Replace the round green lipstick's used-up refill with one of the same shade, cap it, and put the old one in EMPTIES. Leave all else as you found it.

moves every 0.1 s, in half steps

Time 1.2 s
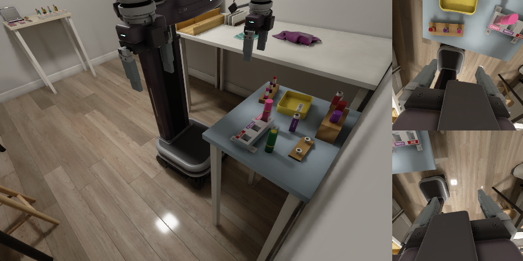C543 R468560356500600499438500422094e460449400 L543577421500600499437500422094e531465462

R500498502 L500498502
B501497498
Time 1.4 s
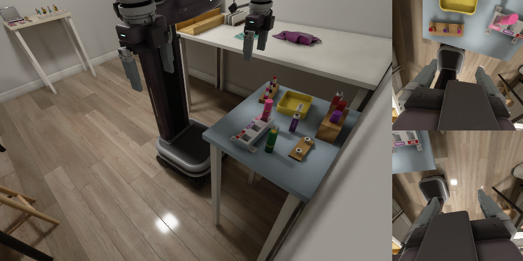C543 R468560356500600499438500422094e460449400 L543577421500600500437500422094e531465462

B503488494
R498498502 B506475488
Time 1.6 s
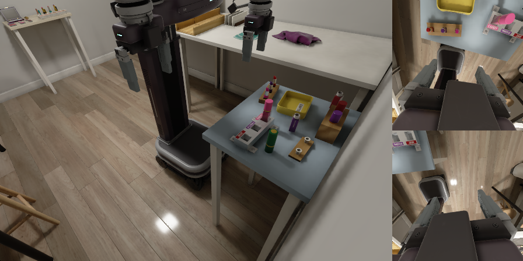C543 R466560355500600499437499422094e459449398 L542577420500600499436499423094e530465460

B508462481
B510452476
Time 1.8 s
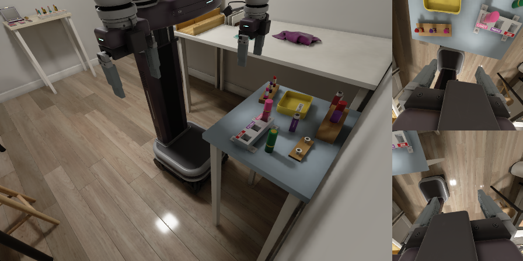C543 R457560346500600499435499424094e453449391 L535577408500600499434499425094e526465452

B511444472
B512440470
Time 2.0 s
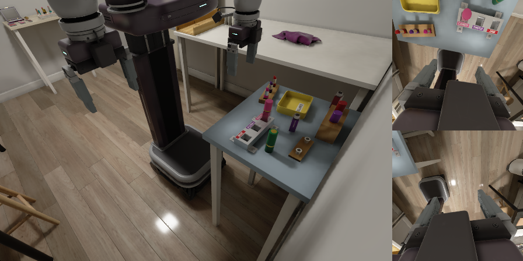C543 R444560335500600499431500427094e444449382 L525577394500600500431500428094e518465439

L498498504 B513439469
B513440470
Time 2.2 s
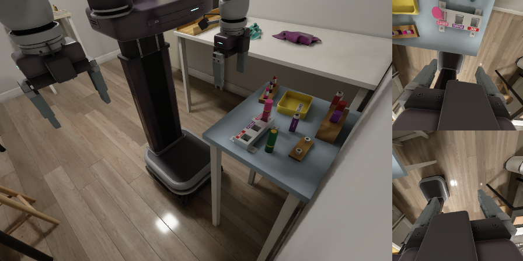C543 R434560327500600500429500430094e433449371 L517577383500600500428500430094e510465425

B512443472
B510451475
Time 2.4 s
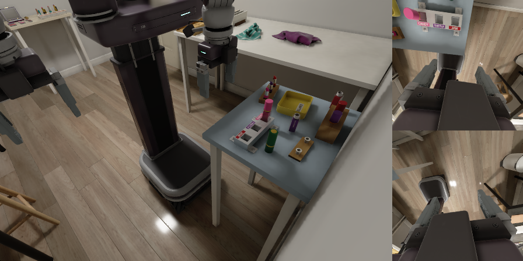C543 R422560317500600500426500433094e422449362 L507577370500600500425500433094e501465412

B508459479
B506471485
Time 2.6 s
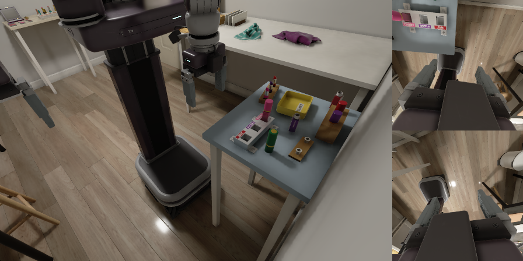C543 R410560309500600500423500436094e413448356 L497577359500600500423500436094e494465403

B504483492
hold
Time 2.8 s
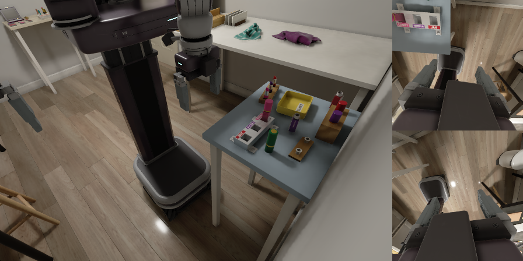C543 R407560308500600500423500436094e410448353 L494577356500600500422500437094e491464399

hold
hold
